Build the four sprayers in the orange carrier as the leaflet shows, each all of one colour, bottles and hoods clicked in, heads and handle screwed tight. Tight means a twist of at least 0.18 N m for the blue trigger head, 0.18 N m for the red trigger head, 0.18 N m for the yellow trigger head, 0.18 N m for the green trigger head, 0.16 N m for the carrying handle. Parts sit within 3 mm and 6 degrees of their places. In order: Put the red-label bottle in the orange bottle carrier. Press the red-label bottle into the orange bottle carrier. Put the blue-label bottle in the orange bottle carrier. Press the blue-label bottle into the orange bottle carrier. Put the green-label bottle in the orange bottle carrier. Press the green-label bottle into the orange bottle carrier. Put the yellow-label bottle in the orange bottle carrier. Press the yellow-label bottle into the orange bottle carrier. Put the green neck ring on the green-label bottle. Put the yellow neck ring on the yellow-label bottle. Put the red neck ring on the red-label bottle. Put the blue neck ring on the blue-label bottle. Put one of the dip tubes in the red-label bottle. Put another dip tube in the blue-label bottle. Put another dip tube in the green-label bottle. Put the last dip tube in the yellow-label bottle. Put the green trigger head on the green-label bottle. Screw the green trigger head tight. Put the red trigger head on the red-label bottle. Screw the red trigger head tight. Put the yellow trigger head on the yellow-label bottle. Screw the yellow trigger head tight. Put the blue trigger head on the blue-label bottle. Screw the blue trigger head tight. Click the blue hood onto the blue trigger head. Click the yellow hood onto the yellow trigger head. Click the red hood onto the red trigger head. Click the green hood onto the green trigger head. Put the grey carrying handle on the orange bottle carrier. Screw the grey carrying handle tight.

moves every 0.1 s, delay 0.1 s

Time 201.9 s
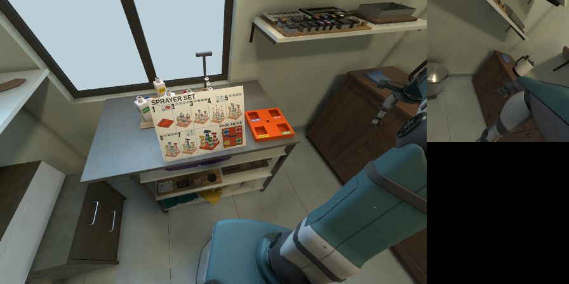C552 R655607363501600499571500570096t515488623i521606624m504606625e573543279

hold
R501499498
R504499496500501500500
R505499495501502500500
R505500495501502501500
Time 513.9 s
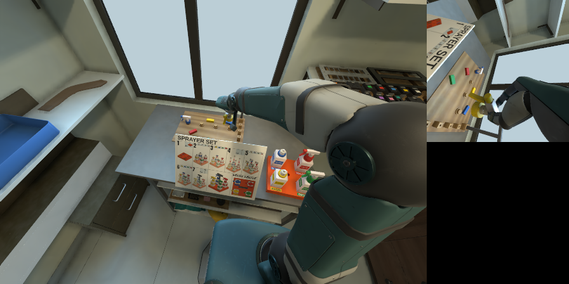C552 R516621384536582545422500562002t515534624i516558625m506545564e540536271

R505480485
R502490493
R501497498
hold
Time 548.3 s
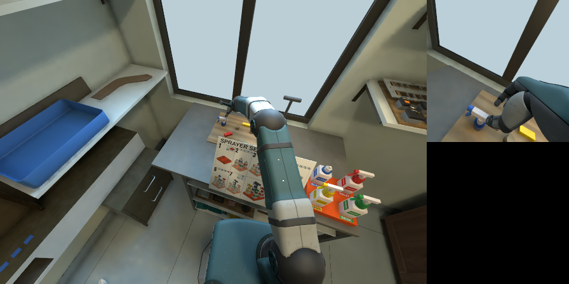C552 R519680444466593511534501594014t515527624i515567625m506544574e537591332

hold
R500501500
hold
R500501500
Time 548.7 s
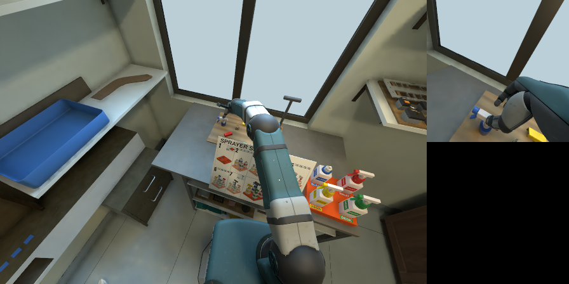C552 R516684447465593513534500594014t515527624i515567625m506544574e536596334

R501508500
R501518500
R500521500
R500519500500500500500t500504500i500498500
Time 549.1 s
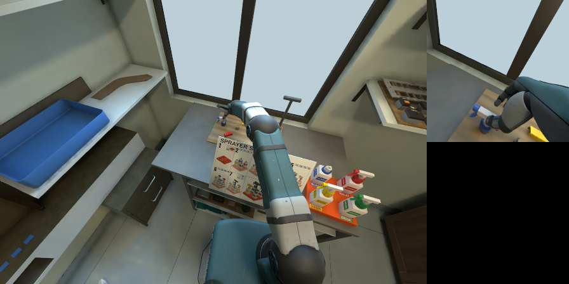C552 R516687447465593513534500594014t515527624i515567625m506544574e536598334

R500511500t500505500i500497500
Rt500505500i500497500
Rt500504500i500496500
Rt500504500
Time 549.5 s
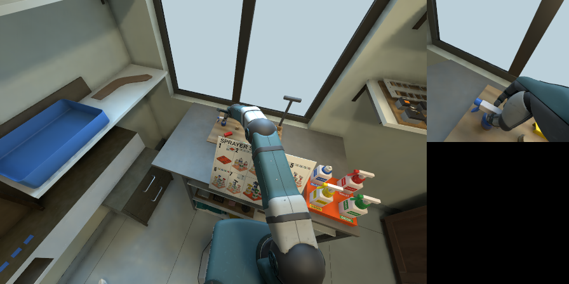C552 R516693447465593513534500594009t515531624i515565625m506544574e536602335

Rt500504500i500496500
Rt500504500i500496500
Rt500499500i500496500
Rt500503499i500498499
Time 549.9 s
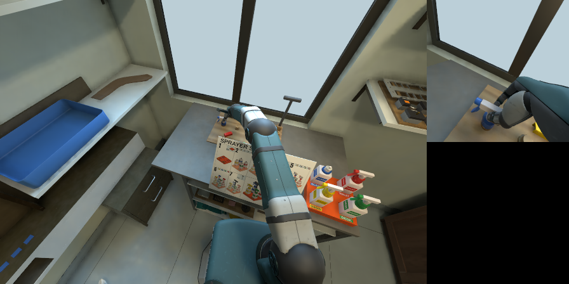C552 R516692447465593513534500594004t515534625i515561625m506544574e536602335

Rt501507498i501495498m500500498
Rt501512496i501492497m500500497
R499500500499495495500m500500497
R498500501497488490500m500500497
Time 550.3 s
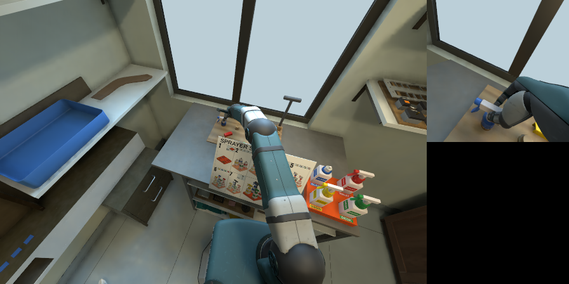C552 R516692447465593513534500594002t515535624i516560625m506544573e536602335

R498500502496482485500i502491497m500500497
R497500501497479483500m500500497
R497499501498477482500i501491497m500500497
R496500500500476482500
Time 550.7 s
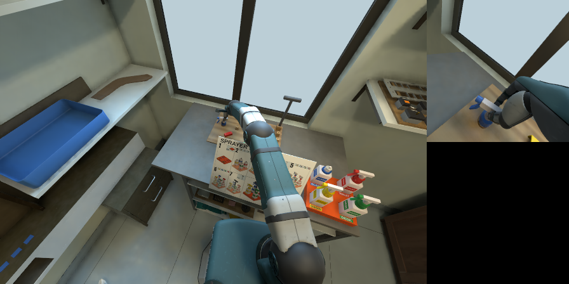C552 R516693447482598502511500599002t516536624i516560625m506544569e535607336

R496500500501476483500m500500497
R497500499503477483500
R497500499504477484500m500500497
R497500498506477483500
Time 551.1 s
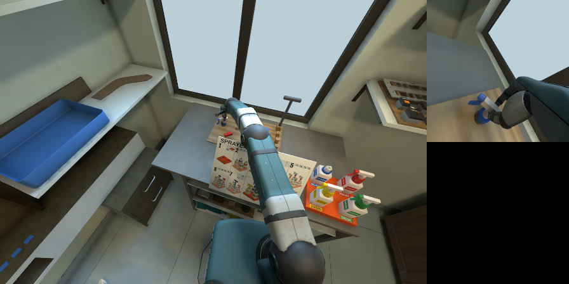C552 R515693447507600502477500597002t516536624i516560625m506545566e533610336

R497501498508477483500m500501498
R498501497509478483500
R498501497511479483500
R498502496513480483500
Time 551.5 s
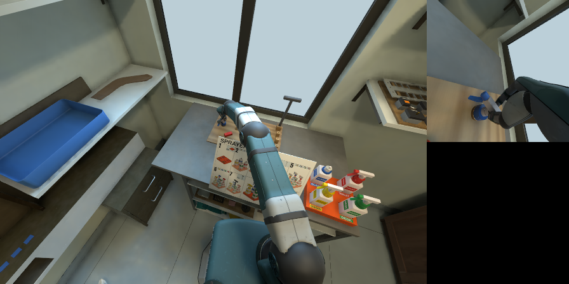C552 R515693447528594518446500584002t515536624i516560625m506545563e532605335

R499502496515481484500
R499502496516483484500
R500503496516485485500
R500503497515488487500t500508498i501493498
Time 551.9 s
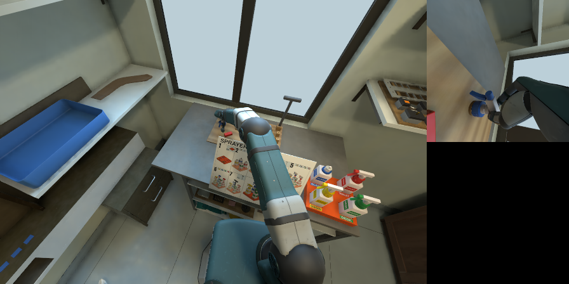C552 R515693446540579546425499566002t515536624i516560625m506546563e530599334

R500502498510493492500t500503499i500497499
Rt500499500i500501500
Rt500497500i500503500
Rt500496500i500504500
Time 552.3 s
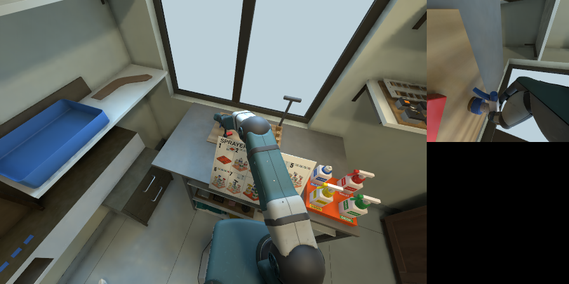C552 R515693446543566562417500556003t515535624i516560625m506546563e530598333

hold
Rt500497500i500501500m500499503
Rt500497500i500501500m500500504
Rm500499507
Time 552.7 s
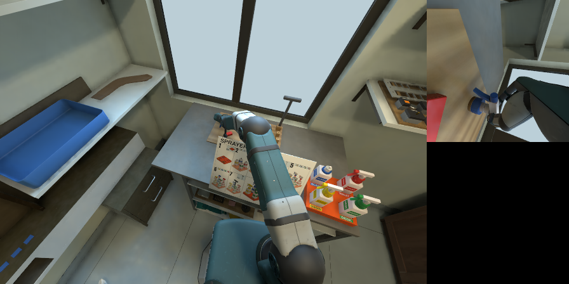C552 R515693446543566562418500557009t515531624i516564625m506545564e530598333

Rm500500504
Rm500498505
Rm500499504
hold
